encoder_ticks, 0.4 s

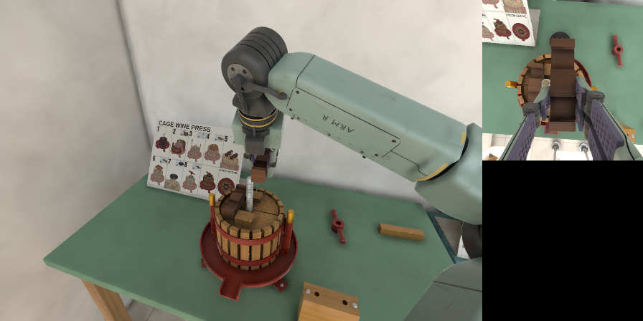R joints 46 112 -56 113 -81 102 69, 668 113 353, 44 3 -90, 6 -100 0, 29. Torso joints 612. Base. Camera 242 27 615, 82 26 -51, 30 -95 0
2571,3321,1415,3332,1130,3209,2838,29,612,0,0,2048

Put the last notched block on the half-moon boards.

2633,3277,1390,3393,1098,3189,2855,0,612,0,0,2048
